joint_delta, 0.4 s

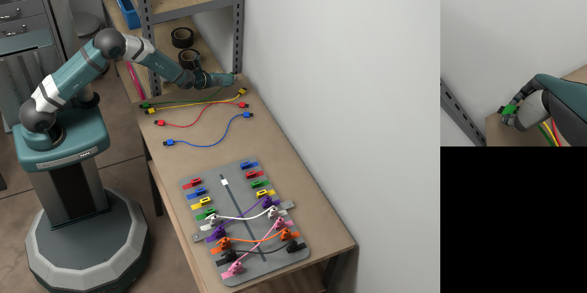R joints -95 50 92 -26 68, -45 737 76, -61 57 -55, 68 74 0, 10, tips 15 29 124, 15 64 125, 7 44 64. Torso joints 563. Base. Camera 1350 121 1434, -60 25 -76, 38 92 0

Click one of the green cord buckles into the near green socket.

R511339595579487490t503525491i505475490m500500499 B500500500
